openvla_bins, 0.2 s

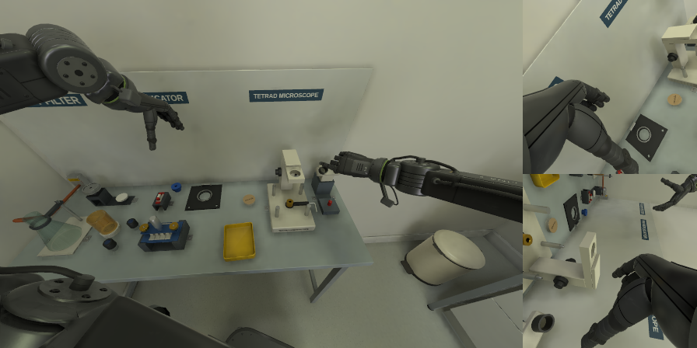R 242 -25 560, -5 -16 99, -98 -17 -8, 61, tips 13 -11 103, 13 89 104, 5 36 63, -8 34 56, -18 33 50. L -236 -97 437, 0 73 68, -32 65 -69, 81, tips 13 10 103, 18 -89 104, 3 -89 105, -11 -90 102, -24 -88 86. Base. Camera 637, 0 -73 -68

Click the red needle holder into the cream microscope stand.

150 154 142 61 130 231 191 128 128 128 128 128 128 128 128 128 128 128 128 128 128 128 128 128 128 128 128 128 255 128 128 128 128 128 128 128 128 128 128 128 128 128 128 128 128 128 128
